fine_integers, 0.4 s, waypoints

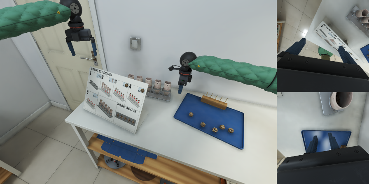R 777 -274 141, 1 -1 -100, 94 -34 1, 36. L 805 298 375, 0 0 -100, 0 -100 0, 110. Base. Camera 150 0 634, 77 0 -63, 0 -100 0
77678,-27396,14111,25652,17982,26,3596,80501,29821,37486,-31407,5,14,11000,0,0,0

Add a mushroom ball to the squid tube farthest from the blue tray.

69923,-32667,10966,25743,18056,-92,4296,80557,29832,37482,-31407,2,9,11000,0,3,-7
